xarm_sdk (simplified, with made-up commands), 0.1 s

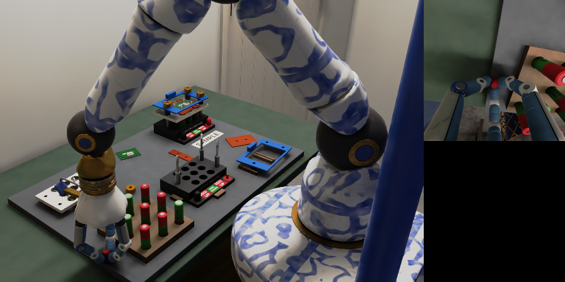R 376 269 36, -1 0 -100, -35 -94 1, 10, tips 0 -15 147, 11 9 146, -9 5 145. Base. Camera -161 666 630, 53 -70 -48, -79 -61 2
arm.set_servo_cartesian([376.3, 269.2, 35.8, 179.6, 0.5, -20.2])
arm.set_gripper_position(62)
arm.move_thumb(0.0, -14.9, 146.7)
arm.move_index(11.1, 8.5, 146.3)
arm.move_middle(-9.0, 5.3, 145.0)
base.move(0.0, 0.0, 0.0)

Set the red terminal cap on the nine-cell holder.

arm.set_servo_cartesian([376.2, 269.1, 36.0, 179.6, 0.5, -20.2])
arm.set_gripper_position(0)
arm.move_thumb(0.0, -10.6, 144.1)
arm.move_index(6.6, 3.8, 144.0)
arm.move_middle(-6.7, 3.9, 143.4)
base.move(-0.1, 0.0, 0.0)
